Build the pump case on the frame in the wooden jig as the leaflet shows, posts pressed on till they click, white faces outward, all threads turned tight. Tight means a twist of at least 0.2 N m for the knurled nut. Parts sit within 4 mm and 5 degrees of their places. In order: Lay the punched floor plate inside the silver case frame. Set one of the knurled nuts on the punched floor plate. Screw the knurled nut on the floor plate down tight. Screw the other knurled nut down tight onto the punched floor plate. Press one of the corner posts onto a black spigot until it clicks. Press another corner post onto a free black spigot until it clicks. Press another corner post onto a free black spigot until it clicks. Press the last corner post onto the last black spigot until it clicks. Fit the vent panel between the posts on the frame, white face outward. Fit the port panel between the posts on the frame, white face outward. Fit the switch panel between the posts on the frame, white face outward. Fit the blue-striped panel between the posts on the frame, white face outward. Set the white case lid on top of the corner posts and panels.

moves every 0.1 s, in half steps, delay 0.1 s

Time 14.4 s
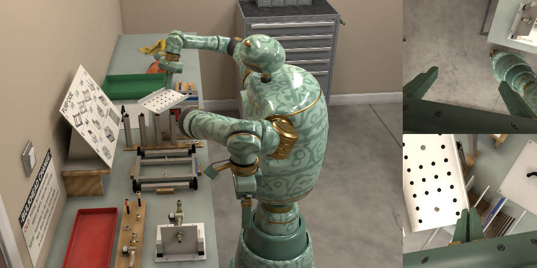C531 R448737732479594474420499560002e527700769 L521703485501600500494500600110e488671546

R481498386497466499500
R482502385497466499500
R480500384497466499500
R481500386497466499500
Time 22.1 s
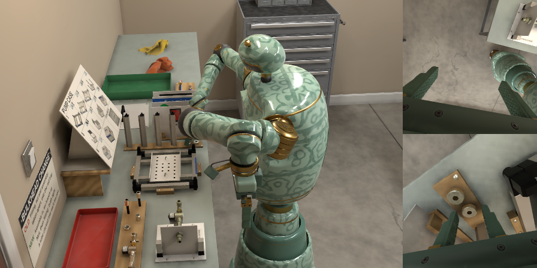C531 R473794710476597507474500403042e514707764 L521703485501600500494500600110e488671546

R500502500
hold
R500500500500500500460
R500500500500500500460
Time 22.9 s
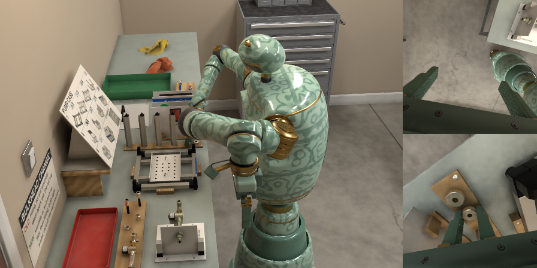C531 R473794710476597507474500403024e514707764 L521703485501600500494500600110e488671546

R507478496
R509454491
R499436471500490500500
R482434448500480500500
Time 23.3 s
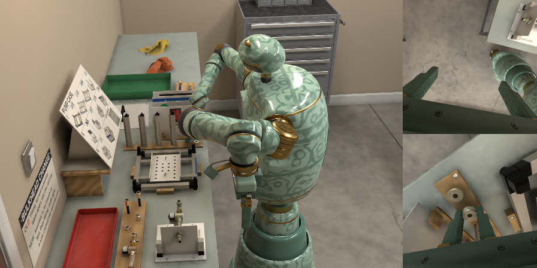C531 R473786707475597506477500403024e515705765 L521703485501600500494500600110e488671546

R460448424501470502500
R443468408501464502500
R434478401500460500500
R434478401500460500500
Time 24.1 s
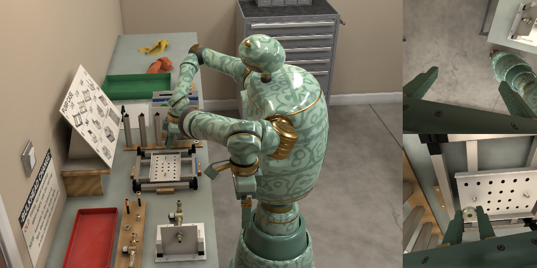C531 R451778672474597494524501403024e485699741 L521703485501600500494500600110e488671546

R494528492
R500510500
hold
hold
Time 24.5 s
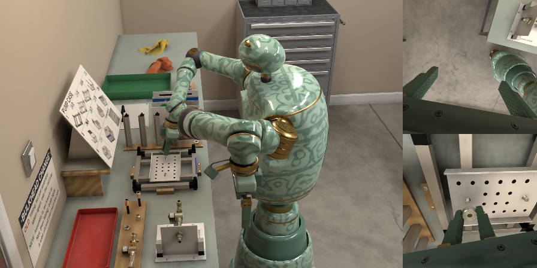C531 R451781671474596493526500403024e484701740 L521703485501600500494500600110e488671546

R501500502
R501504502
R501508502499498498500
R500510500
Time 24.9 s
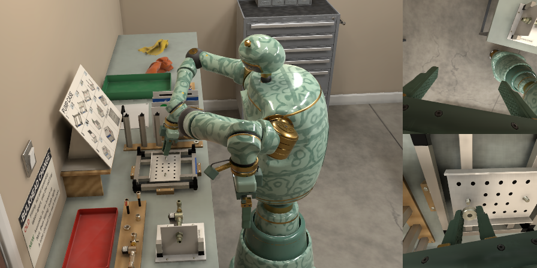C531 R451782671475596493527500404024e484702740 L521703485501600500494500600110e488671546

R499512503
R499512503
R501510502499500498500
R500510500
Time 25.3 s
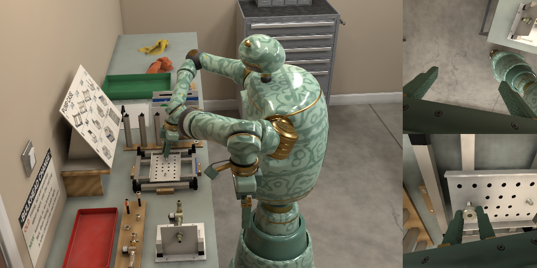C531 R450785672475597492527499404024e484703740 L521703485501600500494500600110e488671546

R500510500
R501510502
R503510501
R500510500
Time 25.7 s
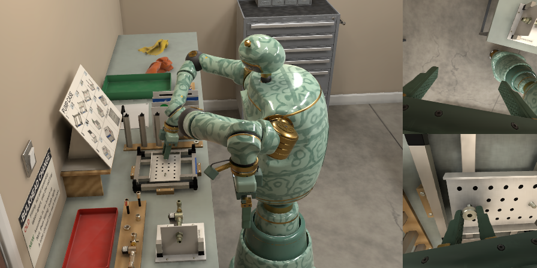C531 R450787672476597492527499404024e484704740 L521703485501600500494500600110e488671546

R500508500
hold
R500500500
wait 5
R500498500500500500511
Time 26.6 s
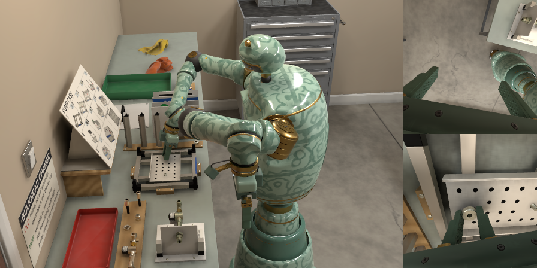C531 R450788672476597492527499404024e484705739 L521703485501600500494500600110e488671546

R500496500501500497500
R501500502506500486500
R504504503508500473500
R503506501511500465500
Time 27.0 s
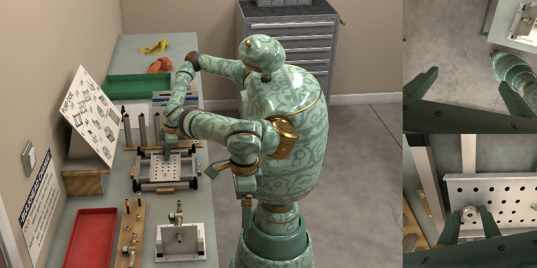C531 R451788672486599496527500404035e482704737 L521703485501600500494500600110e488671546

R504504500509500466500
R504502498507498478500
hold
hold
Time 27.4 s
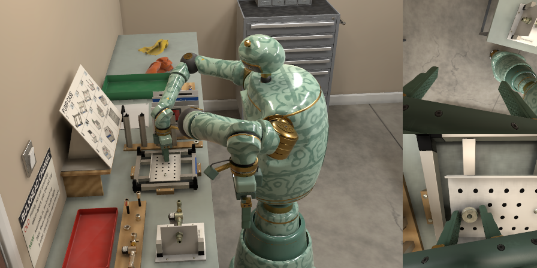C531 R451789672502600501527500404035e479703731 L521703485501600500494500600110e488671546

R501498502500500500483
hold
hold
hold
R500498500500502500491
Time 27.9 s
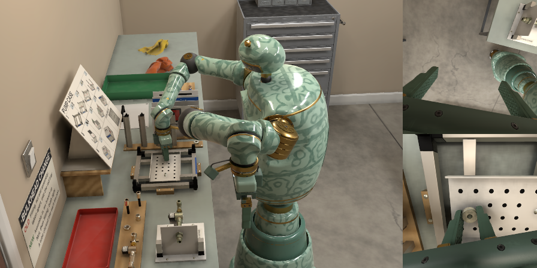C531 R451789672502600500528500404024e479703731 L521703485501600500494500600110e488671546

hold
hold
R500498500500546500500
R500500500501592502500
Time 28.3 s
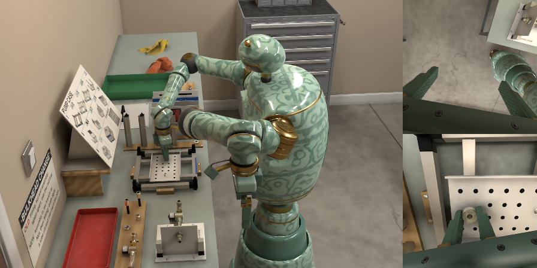C531 R451789672502600500515500401024e479704732 L521703485501600500494500600110e488671546

R500500500501612502500
R500500500501614502500
R500498500500614500500
R500498500502614499500
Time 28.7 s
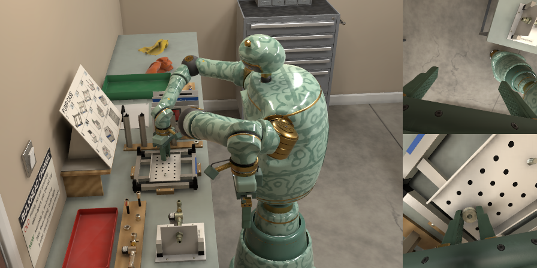C531 R451789672502600500438501422024e480708733 L521703485501600500494500600110e488671546

R500498500503616501500
R500498500503608501510
R497500506500568500505
R497500506500526500500
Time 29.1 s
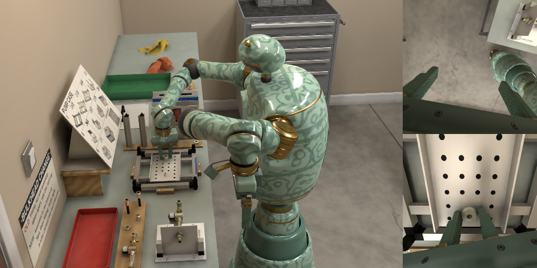C531 R451789672502600500402502481029e481712734 L521703485501600500494500600110e488671546

R501502488
R503502467
R509500470
R511500492
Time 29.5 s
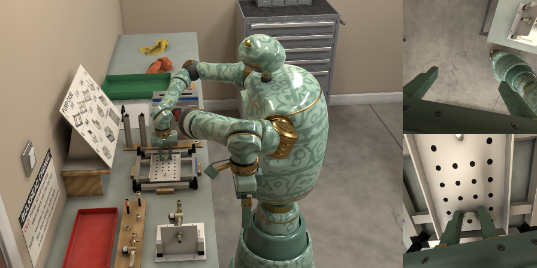C531 R451789668502600501401502483029e479712731 L521703485501600500494500600110e488671546

R507500530
R496500556
R489500544
R489498513
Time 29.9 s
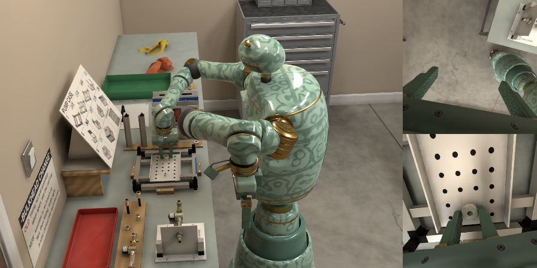C531 R451789676502600500401502483029e483712737 L521703485501600500494500600110e488671546

R495498469
R505498445
R512498458
R514500488
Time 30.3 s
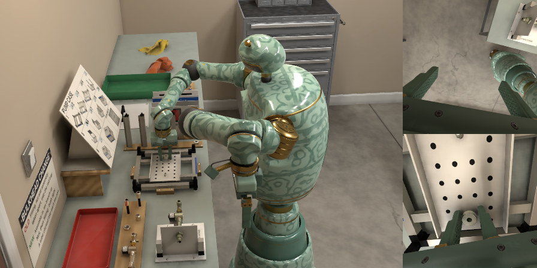C531 R451789669502600501402502483029e479712732 L521703485501600500494500600110e488671546

R506500529
R495500555
R489500544
R489500513
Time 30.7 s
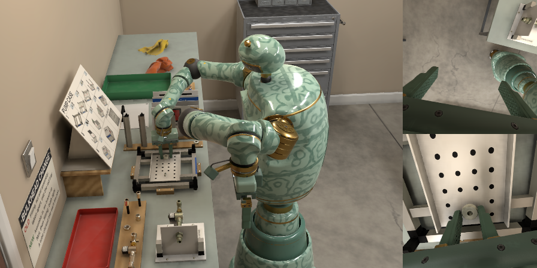C531 R451789676502600500402502483029e483712737 L521703485501600500494500600110e488671546

R494498471
R507498444
R512498455
R513498486
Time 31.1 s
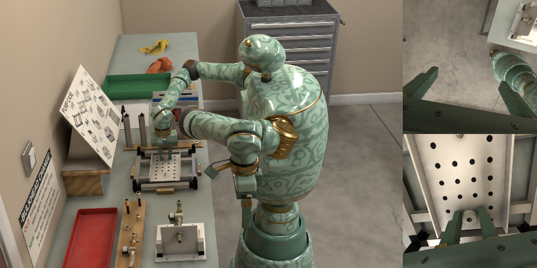C531 R452789668502600501402502483029e479712731 L521703485501600500494500600110e488671546

R507500530
R496500556
R489500544
R487498514
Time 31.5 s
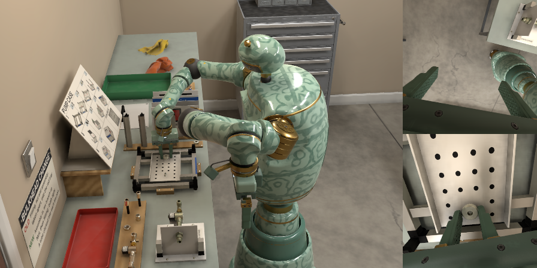C531 R451789676502600500402502483029e483712737 L521703485501600500494500600110e488671546

R493498470
R507498444
R512500455
R513500486
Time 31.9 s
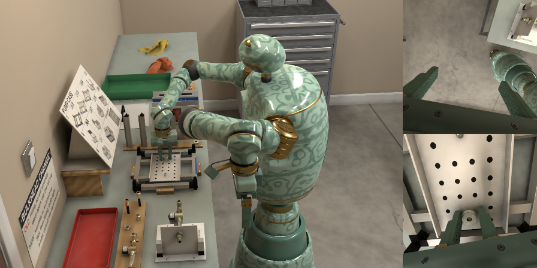C531 R451789669502600501402502483029e479712731 L521703485501600500494500600110e488671546

R507500530
R498498556
R489498544
R488500511
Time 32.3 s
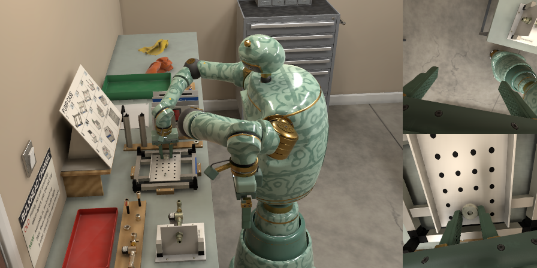C531 R451789676502600500402502483029e483711737 L521703485501600500494500600110e488671546

R493500470
R505500445
R510498463
R511498494
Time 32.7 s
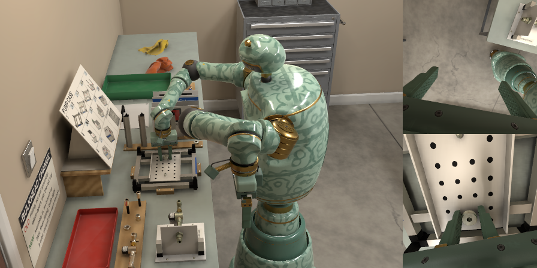C531 R451789669502600501402502483029e480712732 L521703485501600500494500600110e488671546

R504498516
R497498520
R496500514
hold
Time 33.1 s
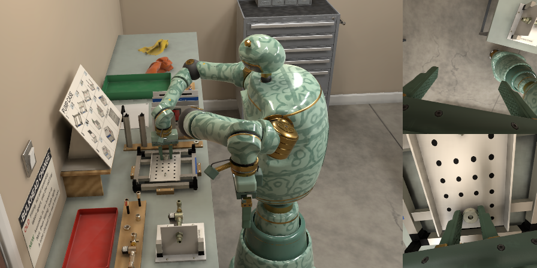C531 R451789672502600500402502483029e481712734 L521703485501600500494500600110e488671546

hold
R500498500
R501498497
R501498484
R501498472
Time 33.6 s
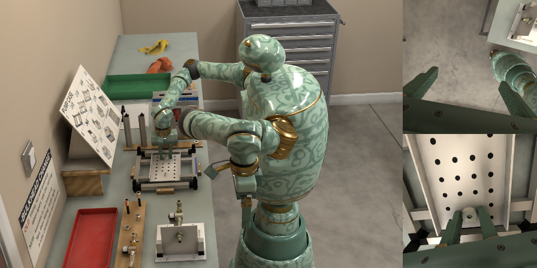C531 R451789671502600500401502483029e480712733 L521703485501600500494500600110e488671546

R508498477
R514498497
R507500530
R493500556
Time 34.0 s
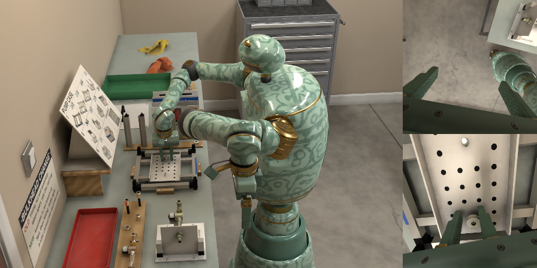C531 R452789670501600500402501482030e480712733 L521703485501600500494500600110e488671546

R488500547
R487500514
R494498471
R507498444
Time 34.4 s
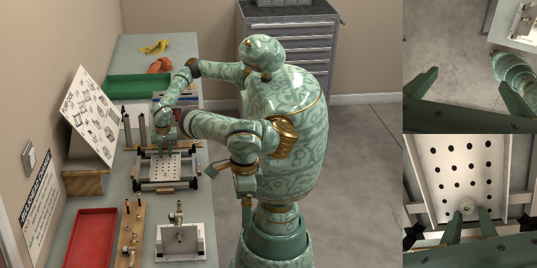C531 R451789674502600500402502483029e481712735 L521703486501600500494500600110e488671546

R512498455
R514498488
R507500530
R495500555
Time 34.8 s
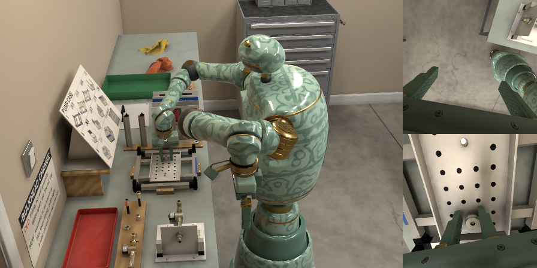C531 R452789670502600500402502482029e480712733 L521703485501600500494500600110e488671546

R489500544
R487500514
R494498471
R507498444
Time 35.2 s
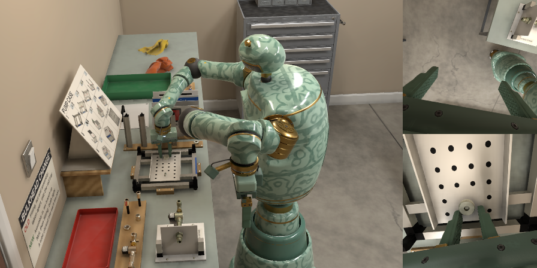C531 R451789674502600500402502483029e481712735 L521703486501600500494500600110e488671546

R512498455
R516498487
R507500530
R495500555
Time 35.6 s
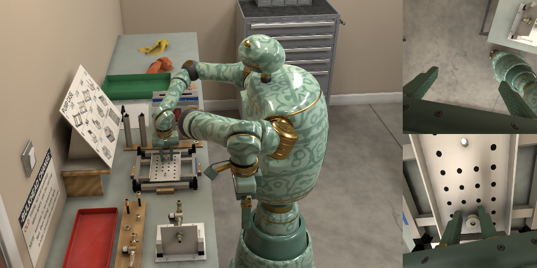C531 R452789670502600500402502482029e480712733 L521703485501600500494500600110e488671546

R489500544
R487500514
R494498471
R507498444
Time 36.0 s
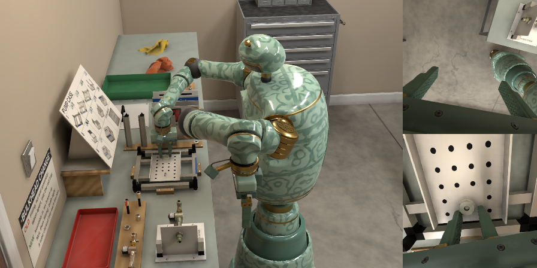C531 R451789674502600500402502483029e481712735 L521703486501600500494500600110e488671546

R512498455
R514498488
R507500530
R495500555
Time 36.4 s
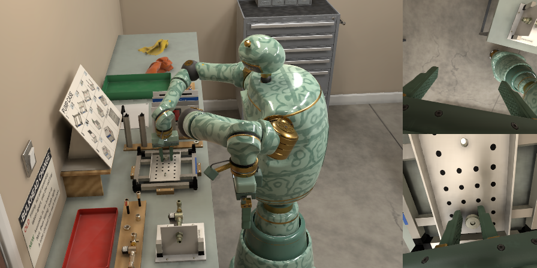C531 R452789670501600500402501482030e480712733 L521703485501600500494500600110e488671546

R489500544
R489500513
R496498471
R507498444
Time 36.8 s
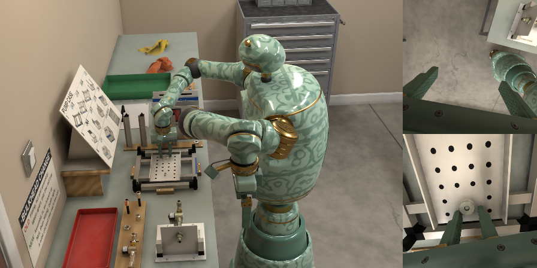C531 R451789674502600500401502483030e481712735 L521703486501600500494500600110e488671546

R513498457
R514498488
R507500530
R495500555
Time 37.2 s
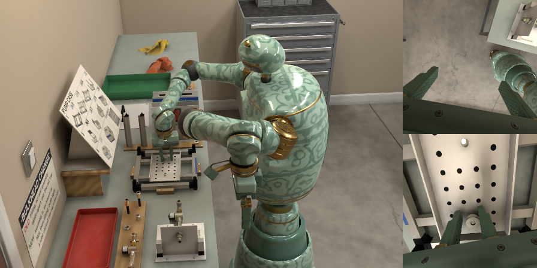C531 R452789670502600500402502482029e480712733 L521703485501600500494500600110e488671546

R489500544
R487500514
R494498471
R508498446
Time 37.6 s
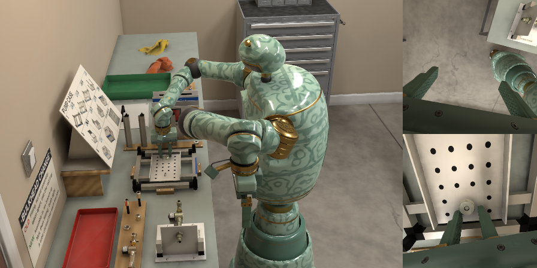C531 R451789674502600500402502483029e481712735 L521703486501600500494500600110e488671546

R512498455
R515500485
R508500523
R496500545
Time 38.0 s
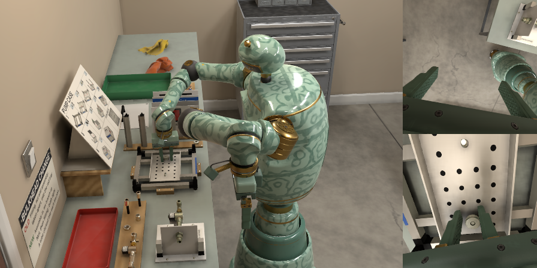C531 R452789669502600500402502482029e480712733 L521703485501600500494500600110e488671546

R493500531
R496498502
R498498488
hold
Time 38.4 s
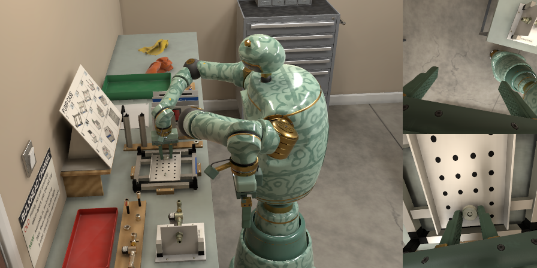C531 R451789672502600500402502483029e481712734 L521703485501600500494500600110e488671546

R502500499
hold
hold
hold
R500498500500548500489
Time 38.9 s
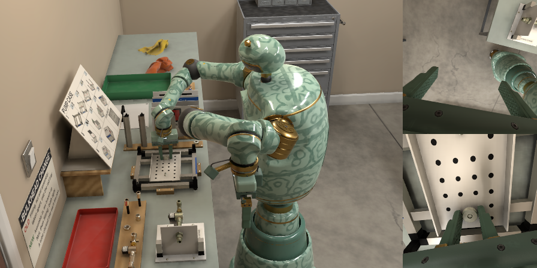C531 R451789672502600501402502483029e481712734 L521703485501600500494500600110e488671546

R501498502500594500500
R501500502501614502500
R501500502501610502500
R502498499500482500500
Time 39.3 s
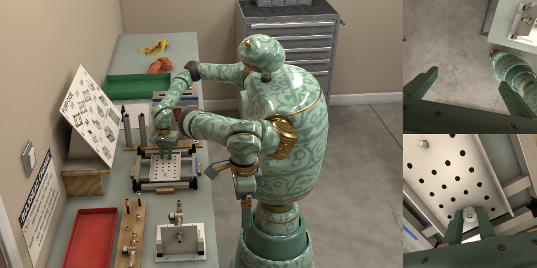C531 R451789672501600500410501544026e482716735 L521703485501600500494500600110e488671546

hold
hold
hold
hold
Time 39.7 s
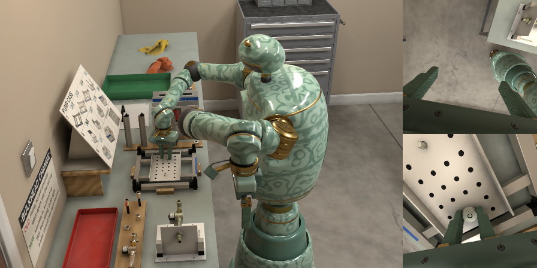C531 R451789672502600500404501527024e482714735 L521703485501600500494500600110e488671546

R500498500500532500491
R501498502500566500500
R501498502500582500500
R501500502500578500500
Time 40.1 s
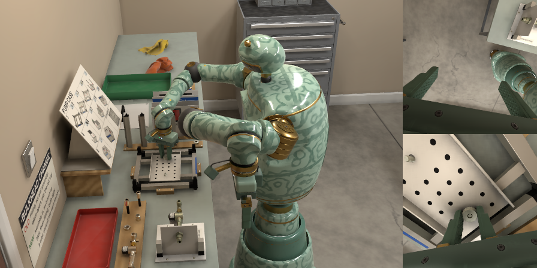C531 R451789672502600500420501560025e482716735 L521703485501600500494500600110e488671546

R500500500500550500500
R502500499500520500500
hold
hold
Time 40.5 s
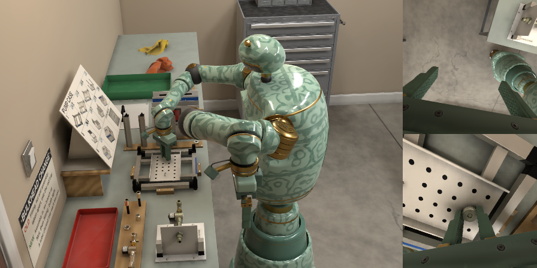C531 R451789672502600500435501576024e483718735 L521703485501600500494500600110e488671546

R500498500500502500514
R500496500
R500494500
R503490501
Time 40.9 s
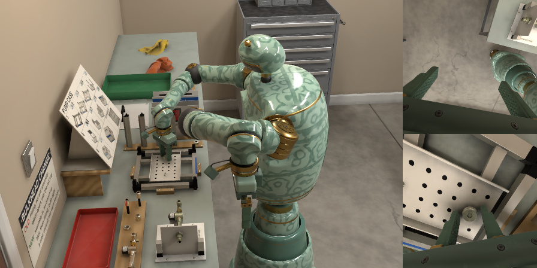C531 R451789672502600500435501576038e483718735 L521703485501600500494500600110e488671546

R503476501
R502458504500496500504
R511442512500484500500
R524430528500468500500
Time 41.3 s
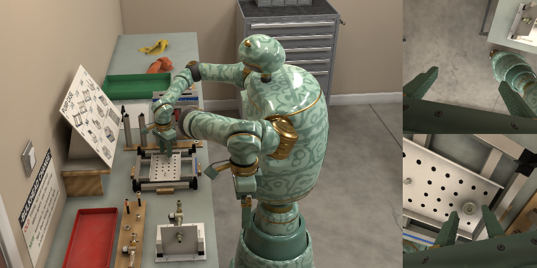C531 R452781673502600500432501573042e483713738 L521703485501600500494500600110e488671546

R538434546500448500500
R550444560502432499500
R558454567503424501500
R559462569500422500500
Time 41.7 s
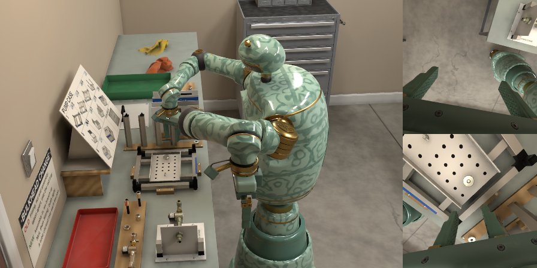C531 R462768685500600501407500536042e493704749 L521703485501600500494500600110e488671546

R559482569500422500500
R556502568502422499500
R555530566502424499500
R553552562502428499500
